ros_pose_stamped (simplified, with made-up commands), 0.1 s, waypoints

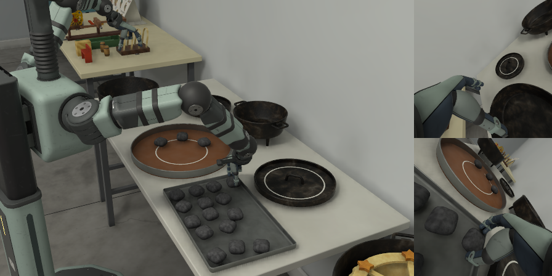R 529 -307 774, 0 0 -100, 48 88 0, 51, tips 12 7 105, 20 72 106, 5 70 105, -8 34 56. L 565 396 1068, 1 0 -100, -100 -1 -1, 81, tips 13 11 103, 20 -89 104, 5 -89 105, -9 -34 56. Base. Camera -445 -1361 1675, 56 69 -46, 78 -63 0
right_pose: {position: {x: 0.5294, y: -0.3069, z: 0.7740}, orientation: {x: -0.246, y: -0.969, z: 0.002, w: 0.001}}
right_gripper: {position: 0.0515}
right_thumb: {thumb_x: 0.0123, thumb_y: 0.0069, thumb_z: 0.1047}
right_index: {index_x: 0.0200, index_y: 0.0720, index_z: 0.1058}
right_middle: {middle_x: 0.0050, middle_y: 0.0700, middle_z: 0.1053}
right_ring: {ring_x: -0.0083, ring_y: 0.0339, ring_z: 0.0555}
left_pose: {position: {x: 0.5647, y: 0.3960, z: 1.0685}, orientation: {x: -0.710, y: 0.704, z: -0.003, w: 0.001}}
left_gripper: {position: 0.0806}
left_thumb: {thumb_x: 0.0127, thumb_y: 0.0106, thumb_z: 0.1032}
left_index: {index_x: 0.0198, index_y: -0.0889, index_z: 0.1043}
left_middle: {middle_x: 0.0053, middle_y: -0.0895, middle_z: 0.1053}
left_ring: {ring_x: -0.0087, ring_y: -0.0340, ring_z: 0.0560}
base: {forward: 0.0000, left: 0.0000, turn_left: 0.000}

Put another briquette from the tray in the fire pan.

right_pose: {position: {x: 0.5294, y: -0.3069, z: 0.7620}, orientation: {x: -0.246, y: -0.969, z: 0.001, w: 0.000}}
right_gripper: {position: 0.0362}
right_thumb: {thumb_x: 0.0124, thumb_y: 0.0134, thumb_z: 0.1047}
right_index: {index_x: 0.0200, index_y: 0.0648, index_z: 0.1058}
right_middle: {middle_x: 0.0050, middle_y: 0.0629, middle_z: 0.1053}
right_ring: {ring_x: -0.0083, ring_y: 0.0339, ring_z: 0.0541}
left_pose: {position: {x: 0.5643, y: 0.3963, z: 1.0686}, orientation: {x: -0.707, y: 0.707, z: 0.000, w: -0.001}}
left_thumb: {thumb_x: 0.0126, thumb_y: 0.0103, thumb_z: 0.1033}
left_index: {index_x: 0.0199, index_y: -0.0890, index_z: 0.1043}
left_middle: {middle_x: 0.0049, middle_y: -0.0895, middle_z: 0.1053}
left_ring: {ring_x: -0.0087, ring_y: -0.0340, ring_z: 0.0559}
base: {forward: -0.0002, left: -0.0003, turn_left: 0.000}
